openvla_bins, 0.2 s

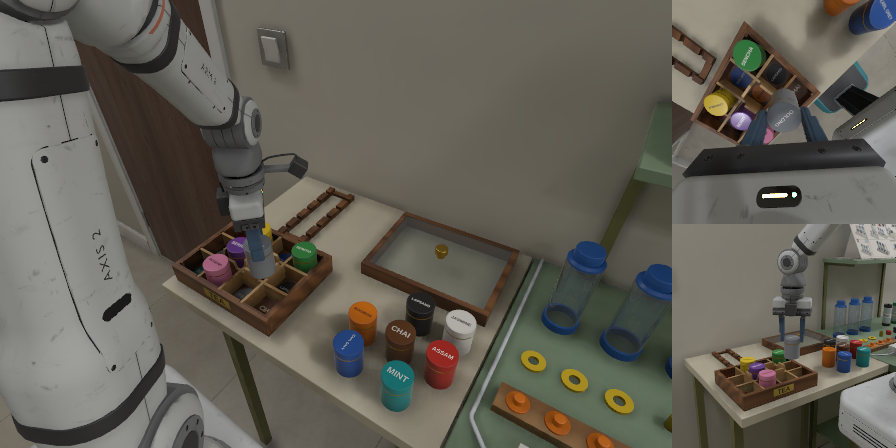R -136 33 724, 5 78 62, 17 61 -77, 47. Base. Camera 627, -5 -78 -63

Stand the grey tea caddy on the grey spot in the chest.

103 130 133 128 128 128 101 128 128 128
